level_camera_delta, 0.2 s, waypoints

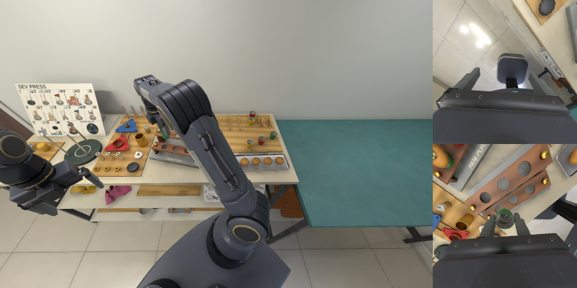R -243 506 501, 1 100 -1, 75 -1 -66, 40. L -405 438 163, 0 100 0, 75 0 66, 110. Base. Head -41 50. Camera 688, 0 77 64, 100 0 0

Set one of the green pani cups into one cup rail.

R469560497500501501498 L500500500 B500500500
